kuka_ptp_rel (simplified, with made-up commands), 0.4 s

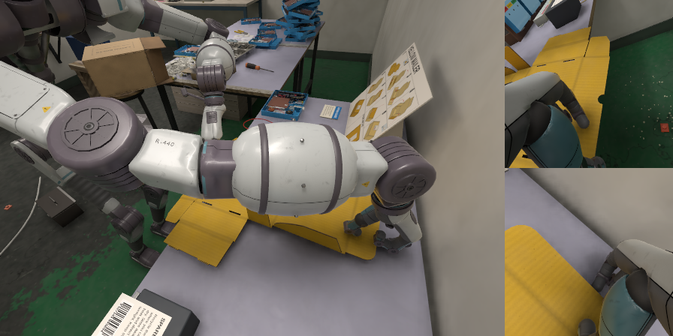R joints 101 7 -71 32 62 -69 18, 979 -75 19, -35 -6 -93, 93 11 -35, 27, tips 24 25 133, 25 91 135, 9 54 93. L joints 66 60 -64 133 56 -57 3, 476 111 7, -2 5 -100, -42 91 5, 29, tips 22 -24 151, 23 -90 147, 9 -56 78. Torso joints 428. Base. Camera 845 -413 533, -29 66 -70, 93 36 -5

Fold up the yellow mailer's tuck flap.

R: PTP_REL {A1 -1.76, A2 4.51, A3 -0.32, A4 10.50, A5 -1.49, A6 -2.28, A7 5.54}
R: GRIP(27.5)
L: PTP_REL {A1 -0.02, A2 0.06, A3 0.01, A4 -0.01, A5 0.04, A6 0.08, A7 -0.05}
L: GRIP(30.4)
